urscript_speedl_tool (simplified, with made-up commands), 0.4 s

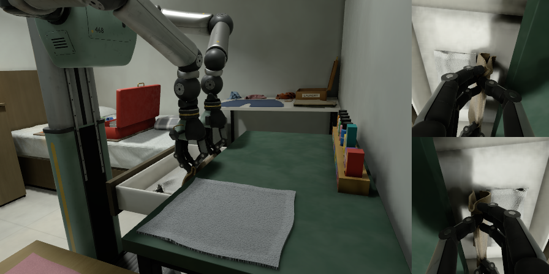R -55 283 753, 0 100 0, -92 0 40, 2, tips 0 -6 143, 23 3 144, 0 14 147, -23 4 144. L 16 284 906, -1 100 0, 92 1 -40, 1, tips 0 6 143, 23 -2 144, 0 -13 148, -23 -4 144. Base. Camera 1121, -1 25 97, 100 5 0

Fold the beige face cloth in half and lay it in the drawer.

right: speedl(in_tool([0.001, 0.060, 0.042, 0.00, 0.00, 0.00]), a=5)
right: rq_move(255)
right: set_thumb([0.000, 0.000, 0.000])
right: set_index([0.000, 0.000, 0.000])
right: set_middle([0.000, 0.000, 0.000])
right: set_ring([0.000, 0.000, 0.000])
left: speedl(in_tool([0.000, -0.060, 0.044, 0.00, 0.00, 0.00]), a=5)
left: rq_move(255)
left: set_thumb([0.000, 0.000, 0.000])
left: set_index([0.000, 0.000, 0.000])
left: set_middle([0.000, 0.000, 0.000])
left: set_ring([0.000, 0.000, 0.000])
set_base([0.000, 0.000, 0.000])
